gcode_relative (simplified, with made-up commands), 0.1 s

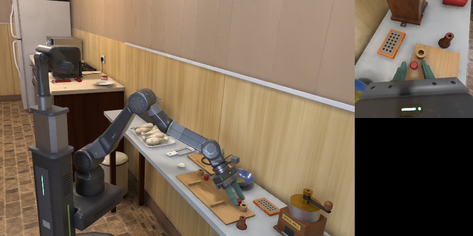R 87 -761 28, -12 -65 -75, -98 18 -1, 40. Base. Camera -955 -1029 691, 84 45 -31, 49 -87 6

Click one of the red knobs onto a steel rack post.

G91 G1 X-0.1 Y-0.6 Z-0.7
